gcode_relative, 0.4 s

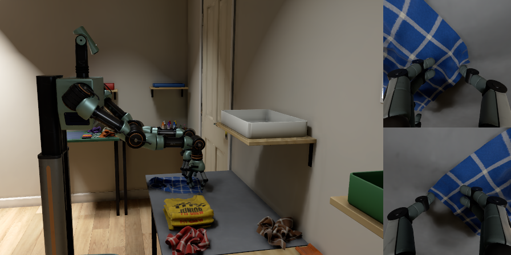R 631 -103 792, 1 5 -100, -76 64 3, 44, tips 0 -31 145, 12 30 147, -12 31 147. L 618 79 793, 3 -7 -100, 83 55 -1, 43, tips 0 31 145, 12 -30 147, -12 -29 147. Base. Camera 431 -1788 1413, 10 98 -18, 100 -10 1

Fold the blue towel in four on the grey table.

T1 G91 G1 X-0.8 Y0.2 Z-8.6 A-0.2 B0.2 C0.0 S44.0
T2 G91 G1 X-0.8 Y1.7 Z-9.4 A0.5 B0.9 C0.5 S43.5
